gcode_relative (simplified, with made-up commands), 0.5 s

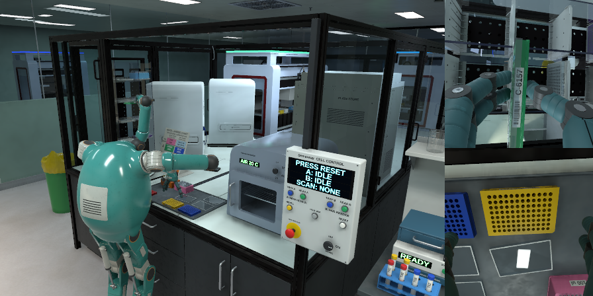R 296 -181 91, 4 0 -100, 32 95 1, 126, tips 0 -80 142, 12 79 144, -12 79 144. L 491 185 639, 68 72 -14, -6 -14 -99, 11, tips 0 14 145, 12 -14 146, -12 -15 147. Base. Camera -1442 -1201 938, 90 35 -26, 37 -93 1

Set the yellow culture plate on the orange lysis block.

T2 G91 G1 X13.2 Y31.5 Z34.6 A0.1 B-0.1 C3.5 S0.2
